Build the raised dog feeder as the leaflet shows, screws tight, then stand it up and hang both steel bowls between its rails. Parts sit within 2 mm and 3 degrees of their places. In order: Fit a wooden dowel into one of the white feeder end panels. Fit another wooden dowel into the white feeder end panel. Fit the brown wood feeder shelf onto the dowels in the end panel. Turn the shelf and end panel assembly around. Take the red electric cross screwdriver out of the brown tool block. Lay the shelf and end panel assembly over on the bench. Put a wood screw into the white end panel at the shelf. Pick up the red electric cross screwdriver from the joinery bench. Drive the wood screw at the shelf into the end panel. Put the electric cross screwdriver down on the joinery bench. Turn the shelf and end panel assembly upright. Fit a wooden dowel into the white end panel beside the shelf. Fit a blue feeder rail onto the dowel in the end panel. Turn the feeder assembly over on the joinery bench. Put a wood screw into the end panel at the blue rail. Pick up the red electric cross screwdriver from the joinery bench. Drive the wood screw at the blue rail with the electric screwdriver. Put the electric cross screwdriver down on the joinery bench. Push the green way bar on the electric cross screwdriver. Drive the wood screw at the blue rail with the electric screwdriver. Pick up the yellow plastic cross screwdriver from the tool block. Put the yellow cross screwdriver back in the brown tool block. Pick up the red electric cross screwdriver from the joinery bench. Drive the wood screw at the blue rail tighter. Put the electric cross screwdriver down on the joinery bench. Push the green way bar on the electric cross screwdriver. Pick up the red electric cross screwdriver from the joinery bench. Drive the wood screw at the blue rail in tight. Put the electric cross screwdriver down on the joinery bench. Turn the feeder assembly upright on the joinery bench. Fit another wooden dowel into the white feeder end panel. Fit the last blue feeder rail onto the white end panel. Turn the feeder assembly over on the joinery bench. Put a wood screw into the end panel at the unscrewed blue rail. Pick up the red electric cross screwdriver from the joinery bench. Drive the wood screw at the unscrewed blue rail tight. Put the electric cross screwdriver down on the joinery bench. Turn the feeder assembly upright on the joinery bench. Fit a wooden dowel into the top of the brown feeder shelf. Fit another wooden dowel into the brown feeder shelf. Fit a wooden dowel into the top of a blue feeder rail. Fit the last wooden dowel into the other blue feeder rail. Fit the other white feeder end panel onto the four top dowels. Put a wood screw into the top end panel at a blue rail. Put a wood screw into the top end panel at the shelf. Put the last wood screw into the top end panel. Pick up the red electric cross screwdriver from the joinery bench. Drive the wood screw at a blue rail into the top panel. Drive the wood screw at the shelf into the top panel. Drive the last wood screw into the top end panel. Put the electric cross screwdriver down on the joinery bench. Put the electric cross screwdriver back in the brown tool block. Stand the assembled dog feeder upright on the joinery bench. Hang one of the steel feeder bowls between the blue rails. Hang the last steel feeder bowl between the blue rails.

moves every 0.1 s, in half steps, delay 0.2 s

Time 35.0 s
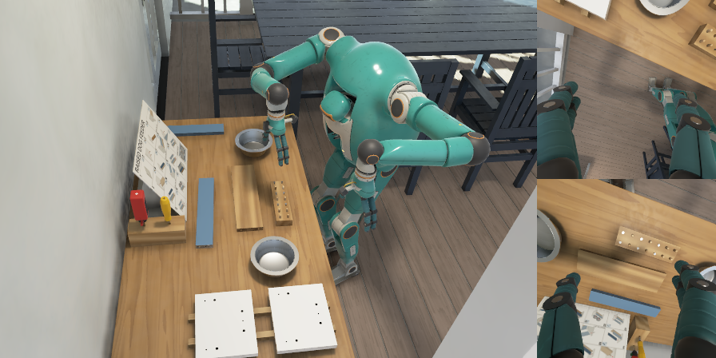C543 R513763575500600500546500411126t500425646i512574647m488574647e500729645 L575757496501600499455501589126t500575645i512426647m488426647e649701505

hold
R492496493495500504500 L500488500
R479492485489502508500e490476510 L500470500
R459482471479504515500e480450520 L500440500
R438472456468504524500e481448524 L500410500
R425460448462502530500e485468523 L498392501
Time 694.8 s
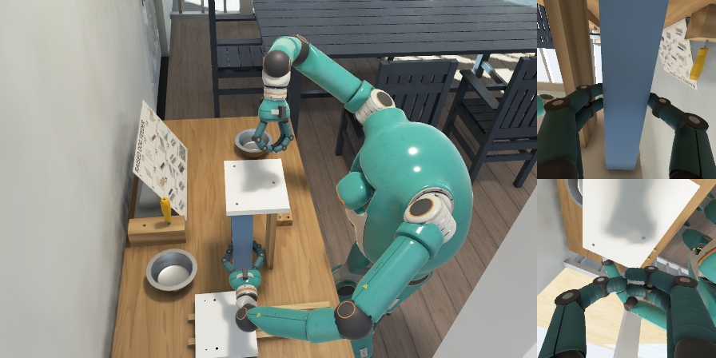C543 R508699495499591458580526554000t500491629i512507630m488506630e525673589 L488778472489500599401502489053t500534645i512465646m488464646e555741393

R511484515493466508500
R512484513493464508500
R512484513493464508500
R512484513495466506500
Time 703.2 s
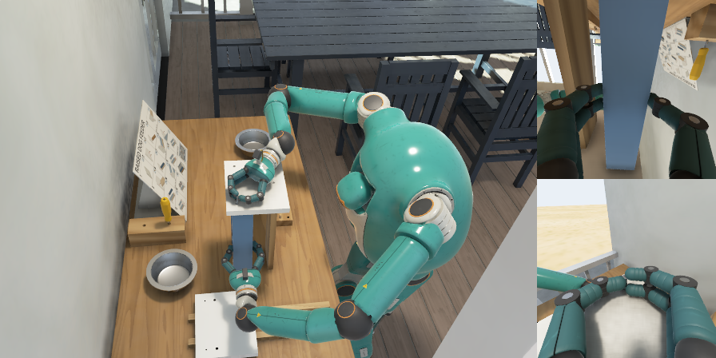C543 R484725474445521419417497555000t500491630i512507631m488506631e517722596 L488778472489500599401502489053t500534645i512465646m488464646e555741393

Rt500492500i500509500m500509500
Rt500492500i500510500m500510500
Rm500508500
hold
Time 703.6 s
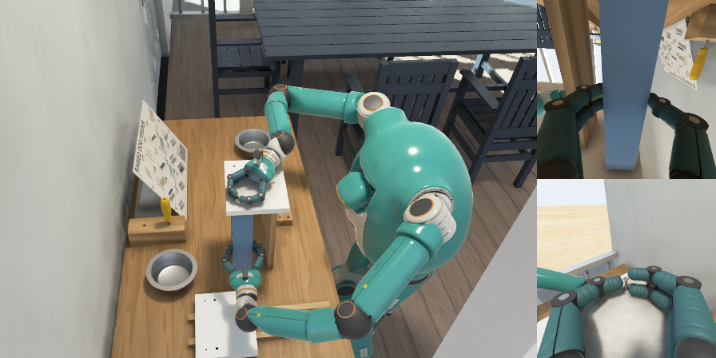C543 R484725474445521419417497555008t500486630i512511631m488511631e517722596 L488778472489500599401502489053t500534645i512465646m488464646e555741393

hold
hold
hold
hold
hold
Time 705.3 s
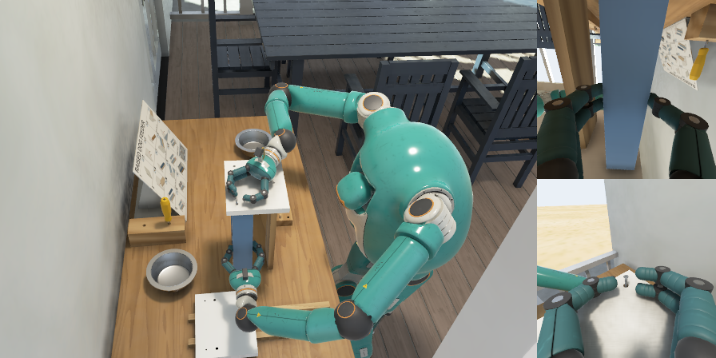C543 R486724476446521419417497555022t500480630i512519631m488519631e517721598 L488778472489500599401502489053t500534645i512465646m488464646e555741393

R507480512
R505484506
R502492503
hold
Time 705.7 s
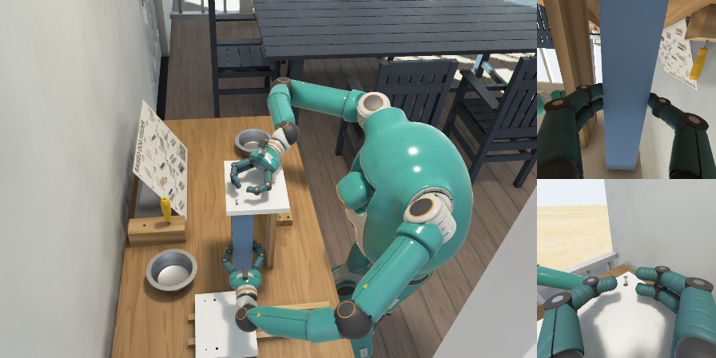C543 R488719479445521419417497555022t500480630i512519631m488519631e519717601 L488778472489500599401502489053t500534645i512465646m488464646e555741393

R500500500
hold
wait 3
L499502498500502500500
L499502498500504500500
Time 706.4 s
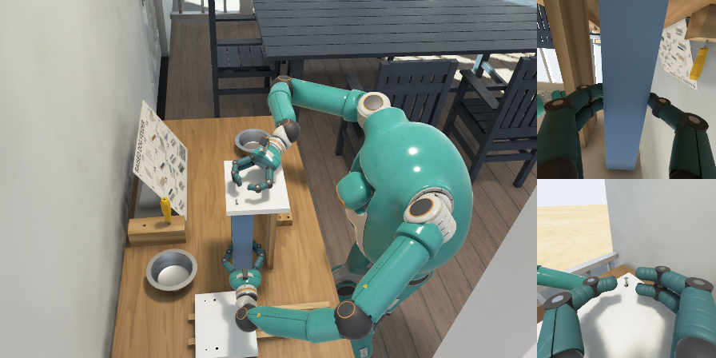C543 R488718480445521419417497555022t500480630i512519631m488519631e519717601 L488778472489500599401502489053t500534645i512465646m488464646e555741393

hold
hold
L500502500500502500500
hold
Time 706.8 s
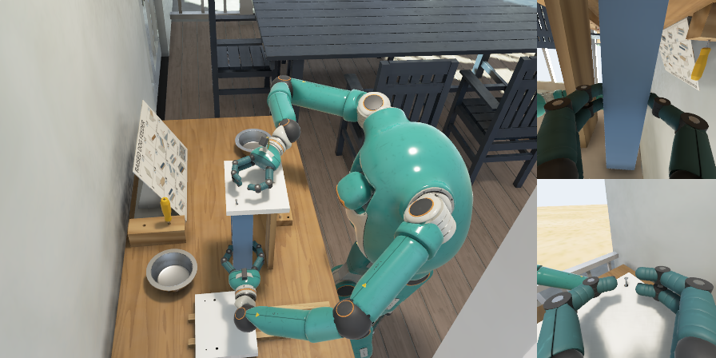C543 R488718480445521419417497555022t500480630i512519631m488519631e519717601 L488778472491500600400502491053t500534645i512465646m488464646e555741394

hold
hold
L500502500499502498500
L500502500499504498500
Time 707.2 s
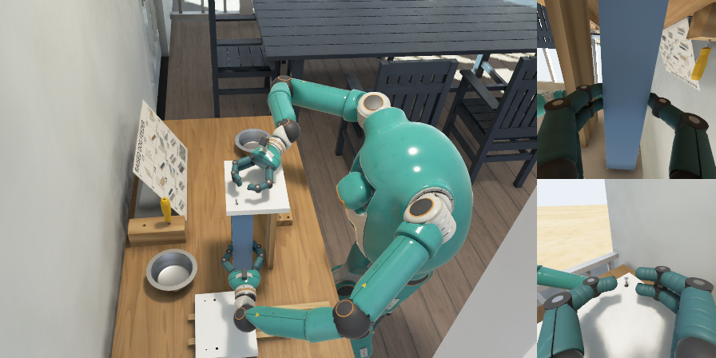C543 R488718480445521419417497555022t500480630i512519631m488519631e519717601 L488778472491499600400502491053t500534645i512465646m488464646e555741394

L500502500500506500500
L498502501500506500500
hold
L500502500500504500500
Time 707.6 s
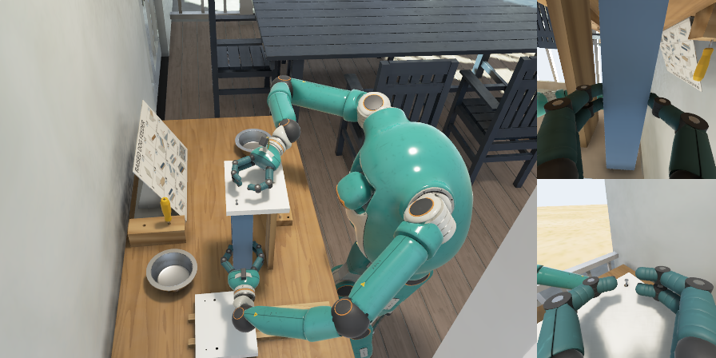C543 R488718480445521419417497555022t500480630i512519631m488519631e519717601 L488778472493500600400502493053t500534645i512465646m488464646e554741395

hold
hold
hold
L500502500499500498500
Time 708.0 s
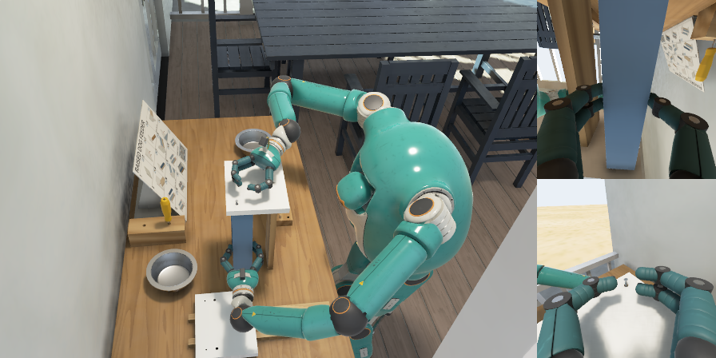C543 R488718480445521419417497555022t500480630i512519631m488519631e519717601 L488778472495499600400502495053t500534645i512465646m488464646e553741396

L500502500499498498500
L500502500500496500500
hold
L500502500500498500500
hold
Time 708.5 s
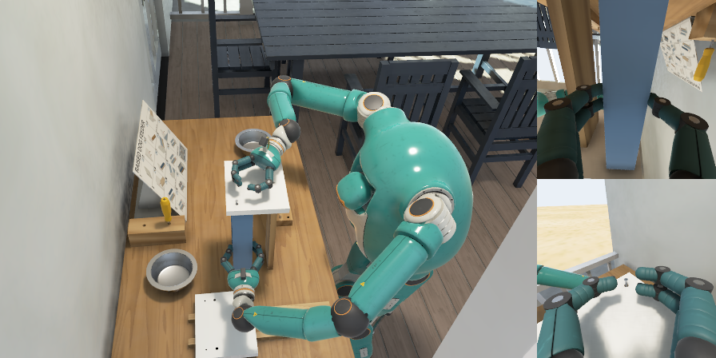C543 R488718480446521419417497555022t500480630i512519631m488519631e519717601 L488778472493500600400502493053t500535645i512465646m488464646e554741395

hold
hold
hold
L500502500500498500500
hold
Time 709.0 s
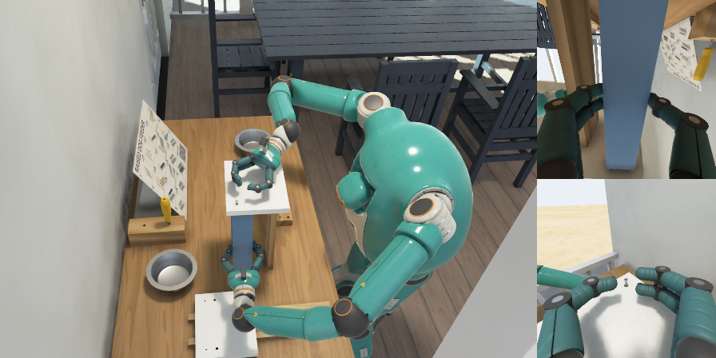C543 R488718480445521419417497555022t500480630i512519631m488519631e519717601 L488778472493500600400502493053t500535645i512465646m488464646e554741395

L500502500499496498500
hold
L500502500500496500500
hold
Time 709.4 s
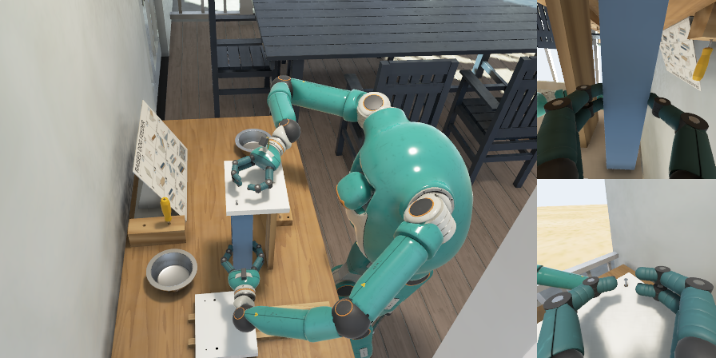C543 R488718480445521419417497555022t500480630i512519631m488519631e519717601 L488778472491500600400502491053t500535645i512465646m488464646e554741394

L499502498
hold
hold
Rt500498502i500502502m500502502
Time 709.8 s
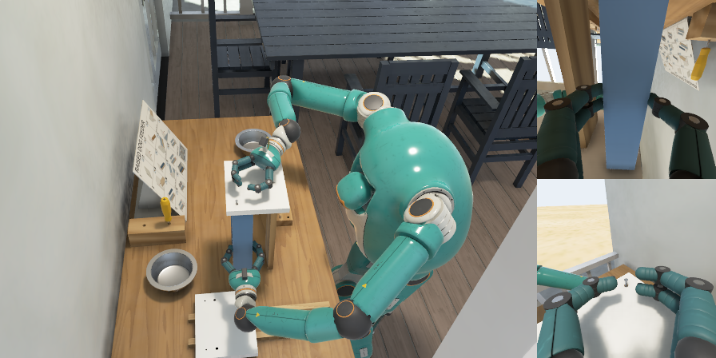C543 R488718480445521419417497555022t500480630i512519631m488519631e519717601 L488778472490500600400502490053t500535645i512465646m488464646e555741394

Rt500487511i500514511m500514511
Rt500467517i500534517m500534517
Rt500456514i500542514m500543514
Rt500463506i500537506m500537506
Rt500474499i500521500m500521500
Ri500513498m500512498
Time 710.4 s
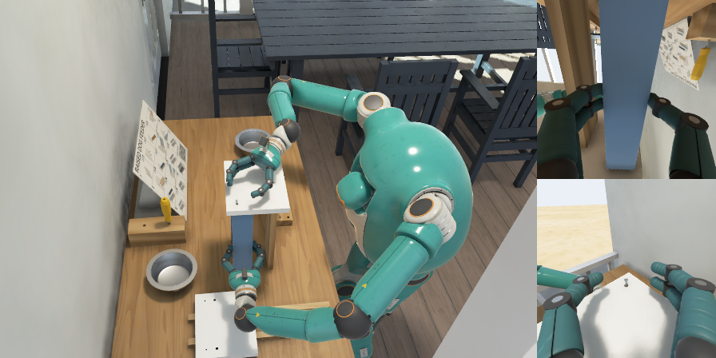C543 R488718480445521419417497555096t500443648i512556649m488556649e519717601 L488778472490500600400502490053t500535645i512465646m488464646e555741394

Rt500495498
Rt500499499m500504499
R498500511503498500500t500508499i500492499m500493499
R499498528510494500500t500512500i500488500m500489500
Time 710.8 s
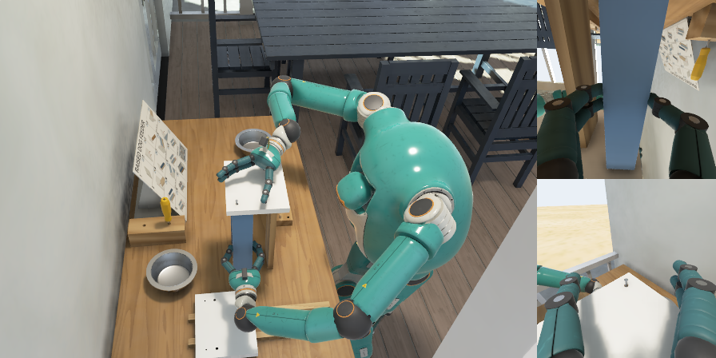C543 R488718480445521419417497555126t500425646i512573647m488572647e519717601 L488778472490500600400502490053t500535645i512465646m488464646e555741394

R498496551517488500500t500511499m500489499e533428555
R498494571524482499500t500509499i500490499m500490499
R498494581527480500500t500507500i500490500m500489500
R497494577524482499500t500506500i500489499m500488500e568400552
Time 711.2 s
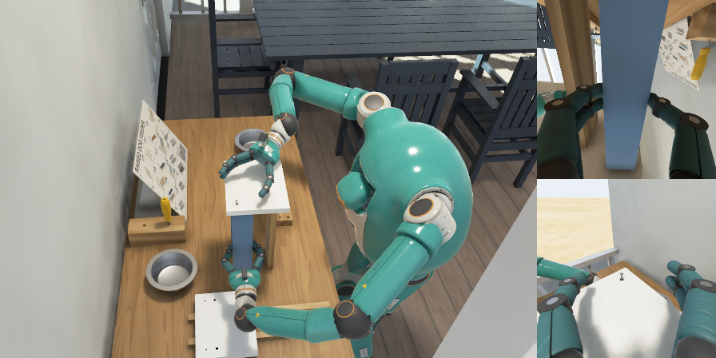C543 R488718488451529418413492549107t500437645i512562647m488561647e526703612 L488778472490500600401502490053t500534645i512465646m488464646e555741394

R495494568522486499500t500506500i500489500m500488500e560422538
R495492564522486499500t500506500i500488500m500488500e545464531
R496496562523484498500t500507500i500489500m500495500e531502532
R498500578529480499500t500508500i500495500m500495500e528522534
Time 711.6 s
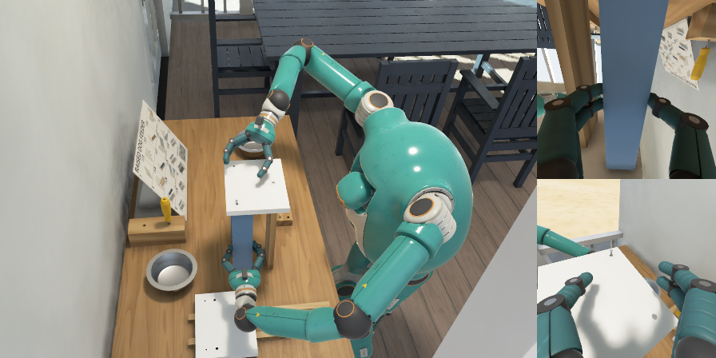C543 R488717502459541418409485538088t500444645i512550646m488549647e536689620 L488778472490500600401502490053t500534645i512465646m488464646e555741394

R499504600536476498500t500509500i500496500m500496500e529522533
R502520600539476496500t500509500
R501550589542482494500t500504500i500493500m500495500
R496580572543488491500t500501500i500499500m500499500
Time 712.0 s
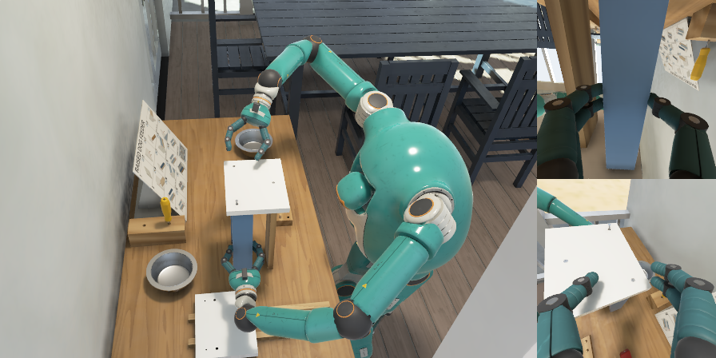C543 R487717522472560425404478519069t500455645i512541647m488541647e545692629 L488778472490500600401502490053t500534645i512465646m488464646e555741394

R495602561542494489500t500506500i500496500m500496500
R497610557542496489500t500502500i500502500m500501500
R496610555543498491500m500501500e482510489
R496610555543498491500t500499500e477514485
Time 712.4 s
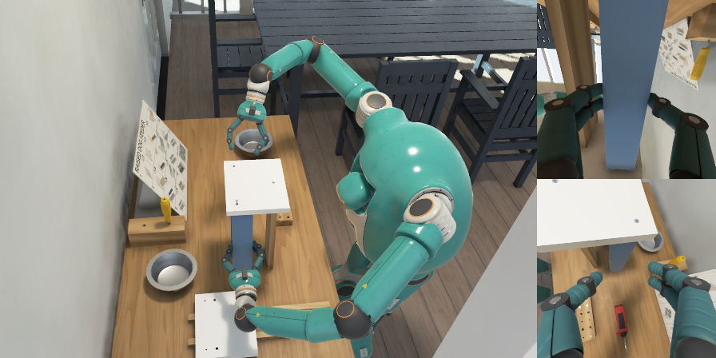C543 R487733537481579442402481506062t500458646i512537647m488538647e544693629 L488778472490500600401502490053t500534645i512465646m488464646e555741394

R496610555540498490500e474516482
R496614555542498489500
R495610554541498492500
R496612555541498492500
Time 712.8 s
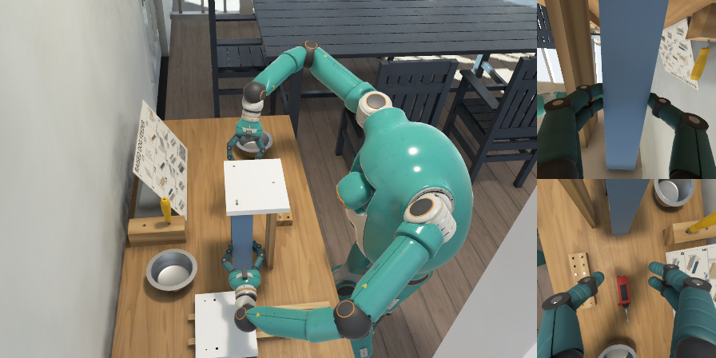C543 R486760551489595472401488498062t500460646i512539647m488539647e538698625 L488778472490500600401502490053t500534645i512465646m488464646e555741394

R496608555540498490500
R496598548536498491500
R496582538531498495500
R499556528522498496500e478518477
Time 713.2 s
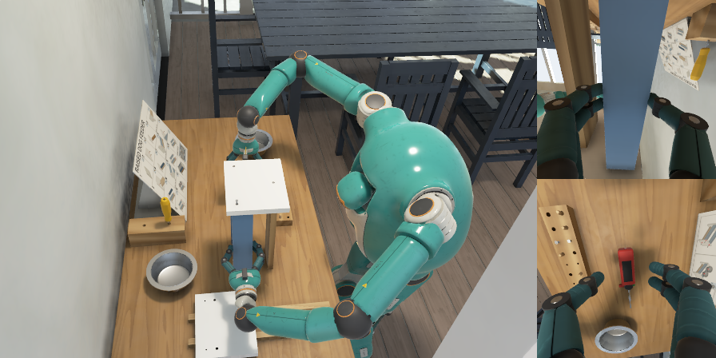C543 R485781562495600498400495494062t500460646i512539647m488539647e532704621 L488778472490500599401502490053t500534645i512465646m488464646e555741394

R499536518515500497500
R499518508
R500508503503500500500
hold
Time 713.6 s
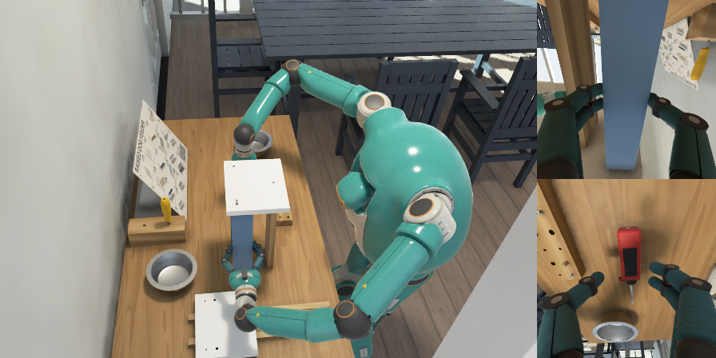C543 R485795569499599515400500493062t500460646i512539647m488539647e527709616 L488778472490500600401502490053t500534645i512465646m488464646e555741394

hold
hold
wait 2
R497514502
R492530506500498500500
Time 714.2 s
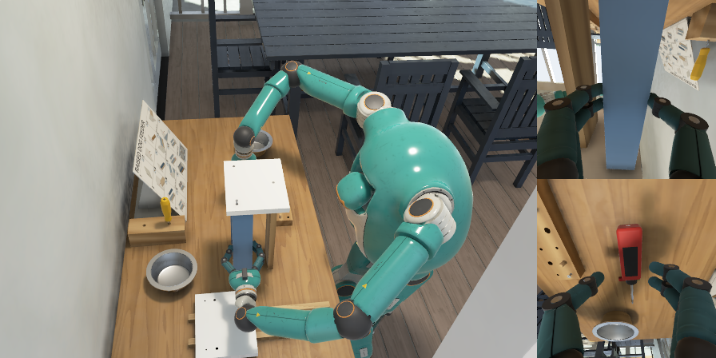C543 R485796569499599517400500493062t500460646i512539647m488539647e527709615 L488778472490500599401502490053t500534645i512465646m488464646e555741394

R490550510
R488562511502498499500
R493560510
R496550508500498500500
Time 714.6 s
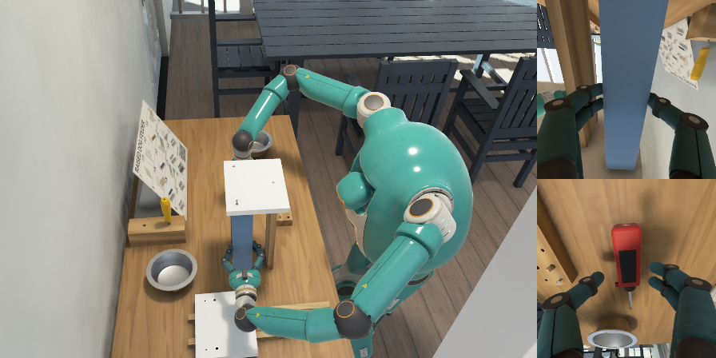C543 R483806571499599517400501492062t500460646i512539647m488539647e526715614 L488778472490500599401502490053t500534645i512465646m488464646e555741394

R499534506
R500518503
hold
hold
